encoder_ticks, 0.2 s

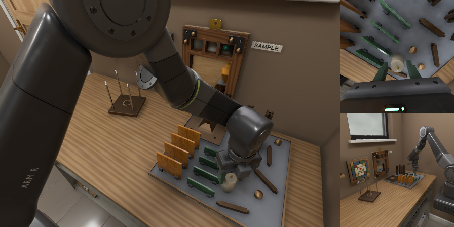R joints 28 54 76 0 50 -68, 528 -321 78, 0 0 -100, 64 -76 0, 52. Torso joints 521. Base. Camera 196 -311 596, 64 39 -66, 50 -87 -3
2366,2665,2914,2050,2614,1273,52,521,0,0,2048

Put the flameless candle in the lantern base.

2366,2667,2912,2050,2613,1272,52,521,0,0,2048
